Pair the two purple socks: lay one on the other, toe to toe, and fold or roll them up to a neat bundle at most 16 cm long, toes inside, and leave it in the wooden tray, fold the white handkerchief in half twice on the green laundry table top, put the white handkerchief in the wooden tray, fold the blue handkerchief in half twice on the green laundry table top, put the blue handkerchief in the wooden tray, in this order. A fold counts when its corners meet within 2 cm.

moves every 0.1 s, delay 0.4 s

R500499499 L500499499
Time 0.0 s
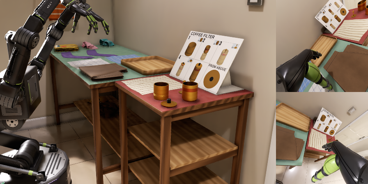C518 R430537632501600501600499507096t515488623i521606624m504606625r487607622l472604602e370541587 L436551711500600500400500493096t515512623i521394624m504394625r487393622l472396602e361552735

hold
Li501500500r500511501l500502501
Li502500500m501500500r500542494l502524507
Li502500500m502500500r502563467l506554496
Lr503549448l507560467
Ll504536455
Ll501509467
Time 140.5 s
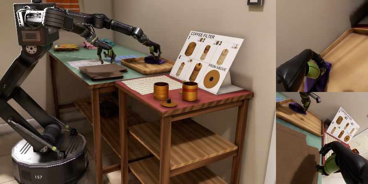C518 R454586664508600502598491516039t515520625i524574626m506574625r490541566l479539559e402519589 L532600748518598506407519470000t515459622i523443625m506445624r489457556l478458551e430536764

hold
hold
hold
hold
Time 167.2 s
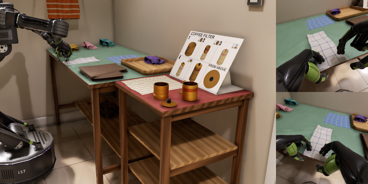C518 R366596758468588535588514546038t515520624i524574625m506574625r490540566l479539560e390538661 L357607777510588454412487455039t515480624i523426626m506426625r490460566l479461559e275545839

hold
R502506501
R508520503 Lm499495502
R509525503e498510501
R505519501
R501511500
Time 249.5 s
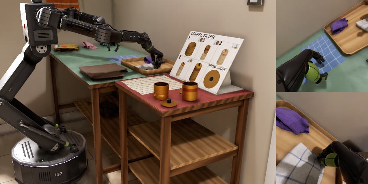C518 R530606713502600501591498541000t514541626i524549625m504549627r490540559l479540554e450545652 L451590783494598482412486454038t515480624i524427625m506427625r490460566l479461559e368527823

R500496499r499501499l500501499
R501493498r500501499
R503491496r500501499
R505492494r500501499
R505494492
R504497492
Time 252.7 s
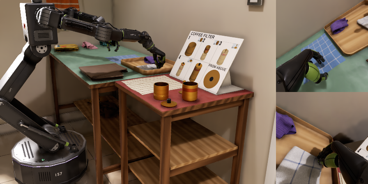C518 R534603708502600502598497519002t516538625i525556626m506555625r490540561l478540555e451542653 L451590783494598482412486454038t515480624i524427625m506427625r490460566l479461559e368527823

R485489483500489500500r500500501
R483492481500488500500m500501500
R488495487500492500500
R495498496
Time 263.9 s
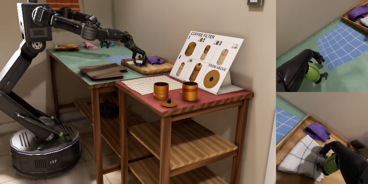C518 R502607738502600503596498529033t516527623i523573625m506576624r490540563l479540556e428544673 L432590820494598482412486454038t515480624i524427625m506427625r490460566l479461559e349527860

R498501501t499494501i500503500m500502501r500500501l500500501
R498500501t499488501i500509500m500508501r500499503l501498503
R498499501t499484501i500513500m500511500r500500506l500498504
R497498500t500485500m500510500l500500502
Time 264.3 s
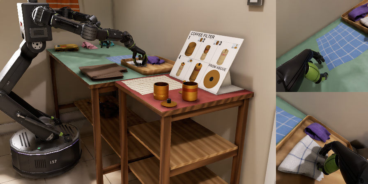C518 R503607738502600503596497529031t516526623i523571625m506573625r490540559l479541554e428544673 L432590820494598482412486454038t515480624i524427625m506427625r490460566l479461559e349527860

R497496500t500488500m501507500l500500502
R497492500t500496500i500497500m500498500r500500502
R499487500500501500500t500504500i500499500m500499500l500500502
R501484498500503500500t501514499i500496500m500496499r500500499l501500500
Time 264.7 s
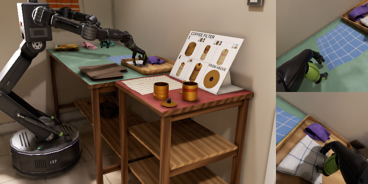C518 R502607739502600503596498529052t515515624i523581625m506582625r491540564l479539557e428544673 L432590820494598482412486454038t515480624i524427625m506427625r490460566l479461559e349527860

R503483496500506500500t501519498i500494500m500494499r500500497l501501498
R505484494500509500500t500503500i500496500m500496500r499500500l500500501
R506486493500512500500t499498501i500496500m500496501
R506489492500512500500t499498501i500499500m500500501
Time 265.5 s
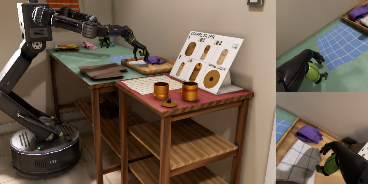C518 R505597735502600502599498512043t515519624i523576625m506578625r490540566l478539559e429541673 L432590820494598482412486454038t515480624i524427625m506427625r490460566l479461559e349527861

R499499500499499500500t500499500i500499500
R502503501499493503500t500500501m500498500
R505507502499487506500i500499500
R506509502499486507500
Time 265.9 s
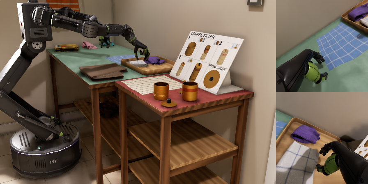C518 R506596734502600503600498509039t515521624i524575625m506576625r491540566l479539559e429540673 L432590820494598482412486454038t515480624i524427625m506427625r490460566l479461559e349527861

R506509502499488506500t500500499
R505510503499493503500t500500499
R503510502
R502509501
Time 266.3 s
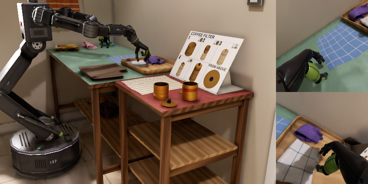C518 R507599735495600501598504521039t515520625i524573625m506574625r490540566l478539560e430541676 L432590820494598482412486454038t515480624i524427625m506427625r490460566l479461559e349527861

R503508501
R502507501
R500505500
R499502500
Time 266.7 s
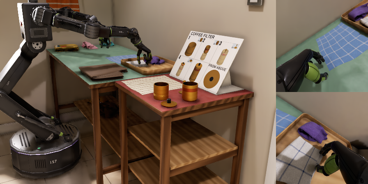C518 R509604735491600499595509530039t515520624i524573625m506574625r490540566l478539560e431542681 L432590820494598482412486454038t515480624i524427625m506427625r490460566l479461559e349527861

R498501500
R498495500
R497489499i500502500m500501500
R495482497i500501500e501491492
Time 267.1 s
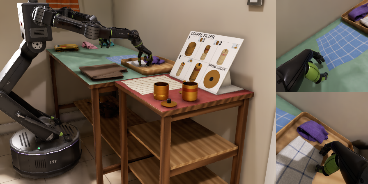C518 R511606736491600499595508530038t515520624i524572625m506573625r490540566l478539560e431544684 L432590820494598482412486454038t515480624i524427625m506427625r490460566l479461559e349527861

R491478494e500488486
R487474491
R485473490
R489482493
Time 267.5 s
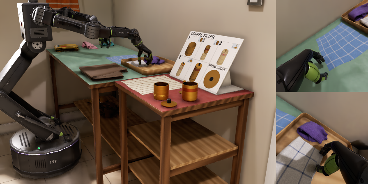C518 R510604736491600499595509530039t515520624i524574625m506574625r490540566l478539560e431543683 L432590820494598481412486454038t515480624i524427625m506427625r490460566l479461559e349527861

hold
hold
hold
hold
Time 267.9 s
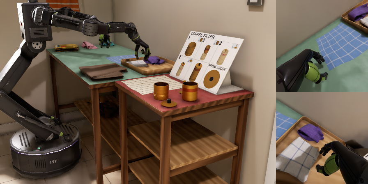C518 R505594732492600499595508529039t515520624i524574625m506574625r490540566l478539560e430538674 L432590820494598482412486454038t515480624i524427625m506427625r490460566l479461559e349527861

hold
R482497512501498501500 L499499499
R465496525502496502500 L499499499
R458495531502496503500 L499499498
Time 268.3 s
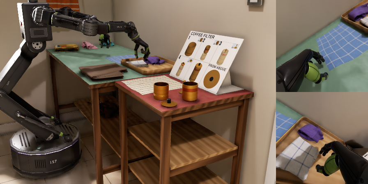C518 R505593732491600499595509529039t515520624i524574625m506574625r490540566l478539560e430537673 L432590820494598481412486454038t515480624i524427625m506427625r490460566l479461559e349527861

R458495530502496503500
R458496530503496503500e501498501 L499499499
R458497530503496503500e501498502 L499499498
R459495530503495503500 L499499498
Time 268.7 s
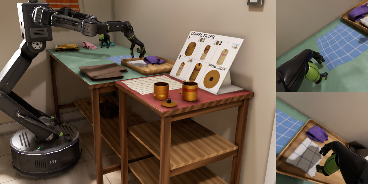C518 R493592740489599501594510534039t515520624i524574625m506574625r490540566l478539560e429538671 L432590819494598482412486454038t515480624i524427625m506427625r490460566l479461559e349527860

R459496530502495503500 L499499498
R459496530502496503500
R461496528502496502500 L499499499
R476497517 L499499499
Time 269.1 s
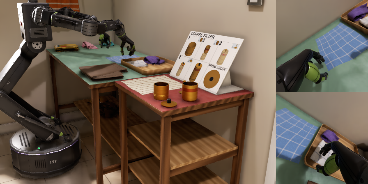C518 R475591754485599504591512540039t515520624i524574625m506574625r490540566l478539560e429538672 L432590818494598482412486454038t515480624i524427625m506427625r490460566l479461559e350527860

R491498506501499501500
hold
hold
hold
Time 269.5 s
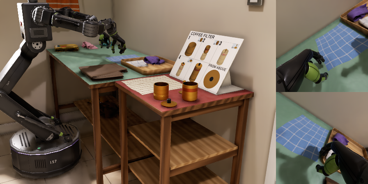C518 R461590765482598506588513545039t515520624i524574625m506574625r490540566l478539560e430540675 L432590818494598481412486454038t515480624i524427625m506427625r490460566l479461559e350528860

hold
L499499501
R500500500 L498499501
hold
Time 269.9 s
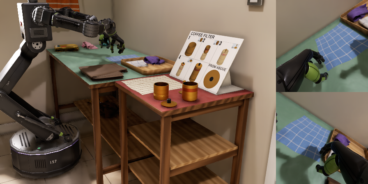C518 R461590765481598506588514545039t515520624i524574625m506574625r490540566l478539560e430540676 L432590818494598482412486454038t515480624i524427625m506427625r490460566l479461559e350528860

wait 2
R501513501 L501514498
R503527501 L503528496
R503532501 L504532495
R503527501 L503527495
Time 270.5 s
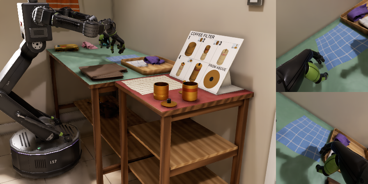C518 R461590765481598506588514545039t515520624i524574625m506574625r490540566l478539560e430540676 L432590818494598481412486454038t515480624i524427625m506427625r490460566l479461559e350528860

R502519501 L501519497
R500511500e500502503 L499512499
R499509500 L499509500
R497508499 L496509498
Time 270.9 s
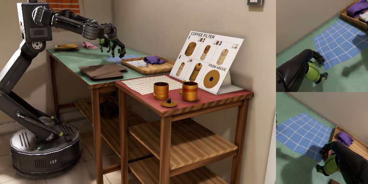C518 R462601766481598506588514546039t515520624i524574625m506574625r490540566l478539560e429546678 L434602816494598481412486454038t515480624i524427625m506427625r490460566l479461559e352535857

R483505492 L484506492e496501503
R469502484 L471501486
R462502479 L464501482m500499501
R461502479 L463501481
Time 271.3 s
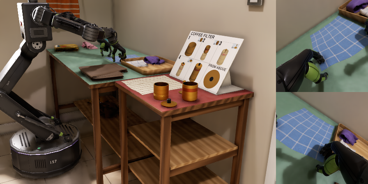C518 R463607766481598506588514546039t515520624i524574625m506574625r490540566l478539560e429547678 L434608816494598481412486454038t515480624i524427625m506427625r490460566l479461559e352538856

R461501480m500501501 L463501481e490503506
R464501481 L465502483m500499501e492501505
R477501488 L478501490e495501503
R490501495m500501501 L490501496
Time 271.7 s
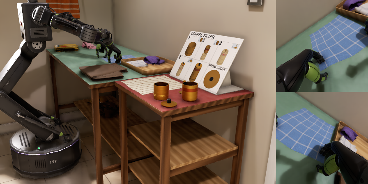C518 R451608760482598507588513546039t515520624i524574625m506573624r490540566l478539560e425547668 L422608810495598482412487454038t515480624i524427625m506427625r490460566l479461559e348539860

Rm500500501 Lm501499501
hold
Rm500501502 B499500500
Lm500499502 B493500500
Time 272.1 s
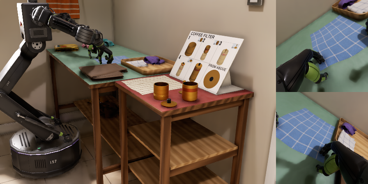C518 R439608754482598507588513546039t515520624i524574625m506574625r490540566l478539560e423547663 L411608804495598482412487454038t515480624i524427625m506426625r490460566l479461559e345539861

B480500500
B466500500
B454500500
Rm500502501 B445500500
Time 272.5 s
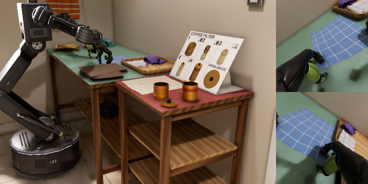C518 R439607754482598507588513546039t515520624i524574625m506573625r490540566l478539560e422547662 L411608804495598482412487454038t515480624i524427625m507427625r490460566l479461559e344539861

Rm500502501 Lm499499501 B441500500
L499503500 B440500500
Lm499499500 B443500500
B450500500
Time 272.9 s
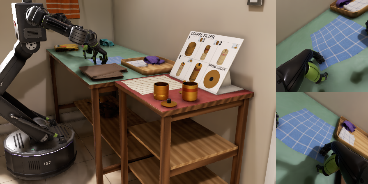C518 R428607748482598507588513546039t515520624i524574625m506573626r490540566l478539560e411547656 L400608798495598482412487454038t515480624i524427625m507426626r490460566l479461559e333539855

B459500500
B471500500
B485500500
Rm500500499
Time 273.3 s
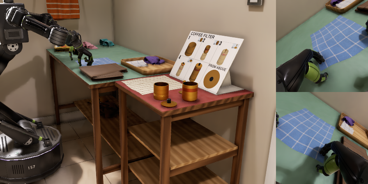C518 R402607734482598507588513546039t515520624i524574625m506574626r490540566l478539560e383547642 L374608785495598482412487454038t515480624i524427625m506426626r490460566l479461559e306539841

hold
hold
Lm501496501
Rm500504502
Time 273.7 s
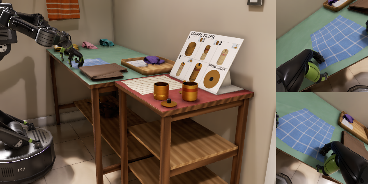C518 R392607729482598507588513546040t515520624i524574625m506575626r490540566l478539560e376547639 L364608779495598482412487454038t515480624i524427625m506426626r490460566l479461559e299539837

Lm501494502
Rm500504502 Lm500494502
hold
Rm500504502 Lm500494502
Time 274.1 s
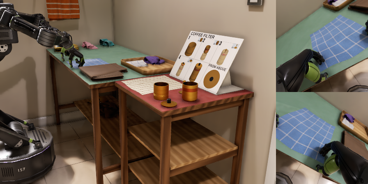C518 R393608730481598506588514546038t515520624i524574625m506571624r490540566l478539560e376547639 L365608780495598482412487454036t515480624i524427625m506430624r490460566l479461559e299539837

R499499500500500500500 L499499500500500500500
R494500497m500505502 L494500497m501493502
R485502492 L485501493
R481504490501501497500 L481504491502500497500m500496502
R483506491504501491500 L483506492505500491500m500499502
R486507493507500487500m500500501 L486507493507500487500
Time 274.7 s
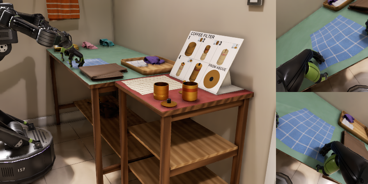C518 R392607729482598507588513546039t515520624i524574625m506574626r490540566l478539560e376547638 L364608780495598482412487454039t515480624i524427625m506425625r490460566l479461559e299539837

R488508493507500486500 L487508494507500486500m499502501
R489508494507500486500m499498501 L488508495507500486500m499504500e497517496
R490508495508501486500m499496500 L489508496507500486500m499506499
R490508495508501486500m499495500 L490508495508500486500m499507499
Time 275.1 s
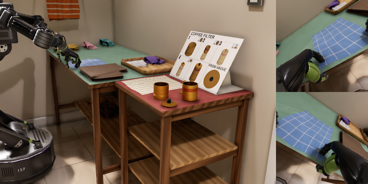C518 R387608727492599512589501546041t515520624i524574625m507577626r490540566l478539560e373549634 L359608777505599487411499454041t515480624i524427625m507421626r490460566l479461559e297542837

R491508495508500486500m499494499 L491508495508500486500m499507499
R492507495507500485500m500493499e488512495 L492507496507500485500m499507499
R492507496507501485500m500493499 L492507497507500485500m500507499
R493507497508501485500m500493499 L492507497508500485500m500507499
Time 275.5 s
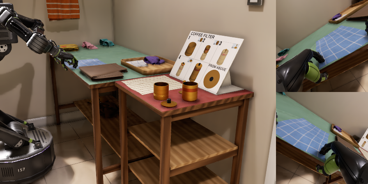C518 R384610725518595525585472544041t515520624i524574625m506578626r490540566l478539560e366555628 L355611775531595501415528456040t515480624i524427625m506422626r490460566l479461559e295552835

R493507497508500486500m500494499 L493507497508500485500m500507499e493524489
R494507497508500486500m500494499 L493507497508500485500e487526489
R494507497508501485500 L493507497508500485500m500506498e485526489
R495505498506501489500 L495506498506500489500e488519492
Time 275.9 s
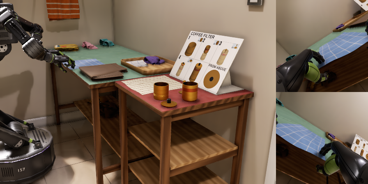C518 R382612724540585535576448539040t515520624i524574625m506575626r490540566l478539560e360561626 L353613774552585511424552460039t515480624i524427625m506425626r490460566l479461559e294561830

Rm499494498
R500501500500500499500
R500501500
hold
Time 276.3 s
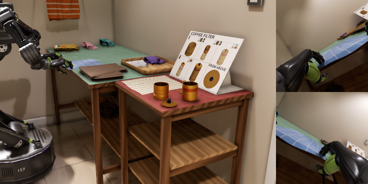C518 R380614723556570544563430532039t515520624i524574625m506574626r490540566l478539560e356567626 L352614773568570520437570467038t515480624i524427625m506426625r490460566l479461559e289571826

R499501499500500501500m500496499 Lt500499500i500501500m500504499
R500501500t500502500i500499500m500498500 Lt500496500i500502500m500502500
R500500500t501508499i500496500m500496499r500500498l501500498 L499501501t501491498i500505499m500504499r500500498l500499498e494503501
Rt500504500i500496500m501500500r500500499l501500500 L500500501t500498500i500501500m500501500r500500499l500499500e492504501
R501499501t500499500i500499500r500500501 L501499501t500494499i500504499m500505499r500500499l500500499e492503501
R502498501t500502500i500499500m500497500r500500501 L501498502t500499501i500504500m500499500r500500501l500500501e495501501
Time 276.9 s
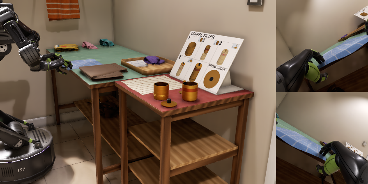C518 R380614723556570544562429532039t515520624i524574625m506573625r490540566l478539560e356567626 L352614773569570520438571467038t515480624i524427625m506427625r490460566l479461559e289571826

R502497502t500502500i500496500m500495500 L501498502t500498500m500499500
R502497501 L501498501t500498501i500503501
R502497501t500502500i500496500m500495500 L502497501t500497500i500504500
R501497501t500502501i500496500m500495500 L502497502t500497500i500505500
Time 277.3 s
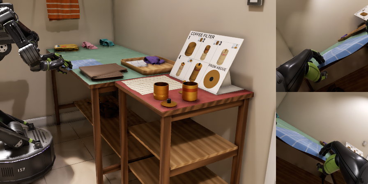C518 R380614723556570544563429532034t515523624i524571625m507573625r490540566l479539559e356567626 L352614773569570520437571467028t515473624i524431625m507428625r490460565l479461558e286572826

R501497501t500503500i500496500m500495500 Li500501499m500501500
R501497501t500503500i500496500m500495500 L501498501t500494498i499502499m500504499r500500499l500500499
Rt499504500i500496500m500495500 L501497501t500497500i500504500m500511500r500500501l500500501
R500497500i500496500m500494500 L500496501i500502501m500511501r500500501
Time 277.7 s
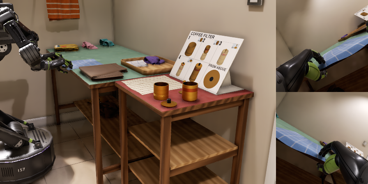C518 R381613723556570544563429532026t515526624i524566625m507569625r490540566l479539560e356567626 L353613774569570520437571467025t515471624i524435625m507426625r490460566l479461559e286572826

R499496500t500504500i500496500m500494499 L499496500t500500501i500503501
R499495500t500504500i500495500m499493499 L499495500t500498500i500505500m500505500
R499495499t500504500i500495500m499494500 L498495499t500497500i500506500m500506500
R499495499t500504500i500495500m500495500 L498495499t500496500i500506500m500506500
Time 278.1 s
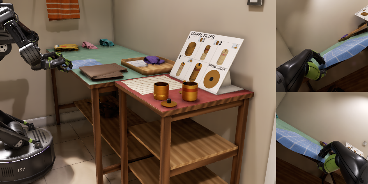C518 R381612724556570544563429532018t515530624i524561625m507563626r490540566l479539560e356566626 L353613774568570520437571467016t515466623i523438625m507431625r490460566l478461559e286571827

R498495500t500504500i500495500m500495500 L498495500t500496500i500506500m500506500
R498495500t500504500i500495500m500495500 L499495501t500496500i500506499m500506499
R499495500t500504500i500494499m500495500 L499495500t500496500i500506499m500506500
R503489502499500502500t500505500m500495500 L503489502499500502500t499496500i500505499m500506500
